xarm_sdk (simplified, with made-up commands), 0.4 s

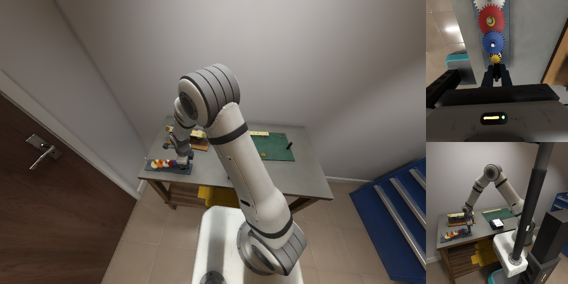R 379 356 57, 0 0 -100, 100 1 0, 15. Base. Head 8 51. Camera -1 161 746, 63 8 -77, 13 -99 0
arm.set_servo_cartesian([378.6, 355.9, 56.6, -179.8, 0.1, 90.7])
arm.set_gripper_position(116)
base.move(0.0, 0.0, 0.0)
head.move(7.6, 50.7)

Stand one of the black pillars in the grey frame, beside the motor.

arm.set_servo_cartesian([378.6, 355.8, 52.1, -179.8, 0.1, 90.7])
arm.set_gripper_position(224)
base.move(0.0, 0.1, 0.0)
head.move(7.5, 50.7)
